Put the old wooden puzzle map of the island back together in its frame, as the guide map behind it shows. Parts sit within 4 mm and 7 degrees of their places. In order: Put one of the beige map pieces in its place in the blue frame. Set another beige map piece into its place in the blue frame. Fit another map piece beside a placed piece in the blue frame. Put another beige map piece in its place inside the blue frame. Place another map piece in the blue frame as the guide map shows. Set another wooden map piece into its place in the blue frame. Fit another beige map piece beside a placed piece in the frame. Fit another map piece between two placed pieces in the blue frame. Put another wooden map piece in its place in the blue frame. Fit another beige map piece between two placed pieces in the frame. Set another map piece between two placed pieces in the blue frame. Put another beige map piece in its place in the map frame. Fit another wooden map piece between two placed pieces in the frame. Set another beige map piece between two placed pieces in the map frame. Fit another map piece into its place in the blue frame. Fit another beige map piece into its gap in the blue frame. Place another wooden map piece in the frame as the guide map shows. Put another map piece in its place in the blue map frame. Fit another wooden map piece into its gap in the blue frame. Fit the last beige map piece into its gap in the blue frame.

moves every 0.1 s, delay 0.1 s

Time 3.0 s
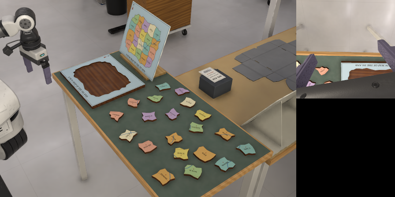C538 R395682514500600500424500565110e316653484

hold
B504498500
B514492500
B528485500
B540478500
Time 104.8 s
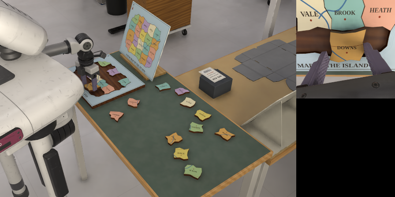C538 R429735569499600499575500433063e358675515

R500505500
R500504500
R500503500
hold
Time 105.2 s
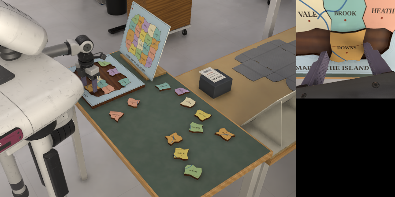C538 R429737569499600499575500434063e358676515

hold
hold
R500500500500500500510
R500500500500500500507
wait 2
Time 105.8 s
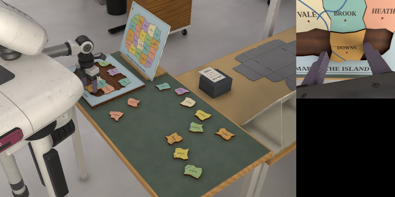C538 R429738569499600499575500434063e358676515

hold
hold
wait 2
R500496500
R500492499
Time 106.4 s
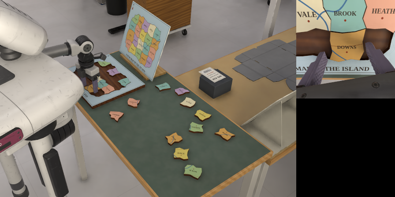C538 R429738569499600499575500434070e358676515

R502488498500501500500
R505485496500503500500
R513485489500507500500
R522488482500511500500
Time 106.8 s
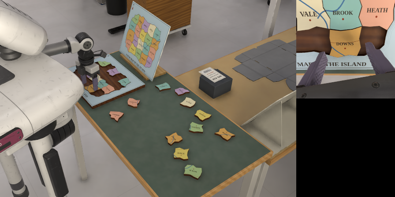C538 R430733568499600500574500433070e359673515

R532493473500516500500
R540497466500520500500e515501514
R545499461500523500500
R547501460500524500500
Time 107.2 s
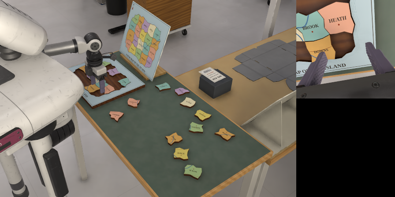C538 R443729557499600500557501418070e363672518

R548501459500524500500
R548500459499524500500
R547500459499524500500
R547500459499524499500
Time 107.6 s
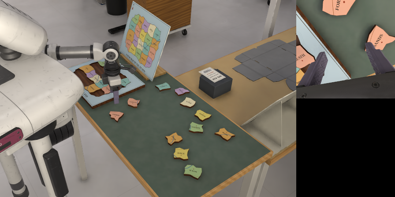C538 R463729540499600501525501403070e375671527

R548500459500525499500
R548500459500525499500
R548500459500524500500
R547500459499524500500
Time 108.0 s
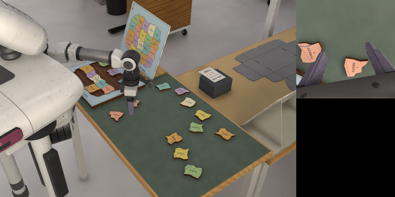C538 R483729523499600501488501401070e395670537

R547500460499524500500
R548501460500524499500e563506506
R547503460500524499500e563506501
R545506461500523499500e561505496
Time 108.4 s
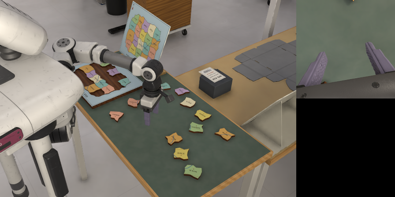C538 R504729505499600501454500411070e422670541

R539509467500519500500
R531511474500515500500
R520512483500511499500
R511512490500506499500
